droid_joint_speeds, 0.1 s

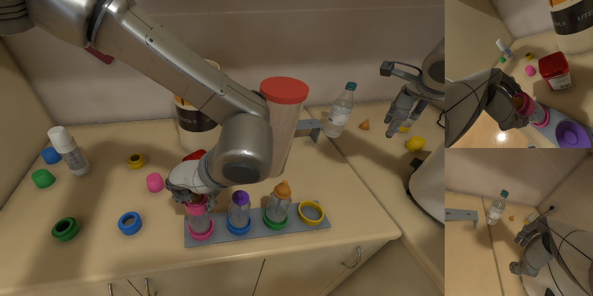R joints 121 104 -117 113 -108 75 -103, 513 -496 224, 0 0 -100, 70 -71 0, 45, tips 14 20 134, 26 81 136, 7 82 135, -11 44 71. L joints 121 23 -105 112 -81 87 -19, 419 5 138, 0 0 -100, -55 -83 1, 47, tips 13 -17 134, 26 -81 135, 6 -80 135, -12 -46 60. Torso joints 741. Base. Head -8 42. Camera 135 -16 547, 73 -10 -67, -14 -99 0

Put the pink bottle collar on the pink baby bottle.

[0.00, 0.00, 0.00, 0.00, 0.00, 0.00, 0.00, 0.56, 0.000, 0.000, 0.000, 0.000, 0.000, 0.000, 0.000, 0.000, 0.000, 0.000, 0.000, 0.000, 0.06, 0.33, 0.10, 0.76, -1.18, -0.50, -1.03, 0.69, 0.000, 0.000, 0.000, 0.000, 0.000, 0.000, 0.000, 0.000, 0.000, 0.000, 0.000, 0.000, 0.000, 0.000, 0.000, 0.00, 0.00, 0.00]
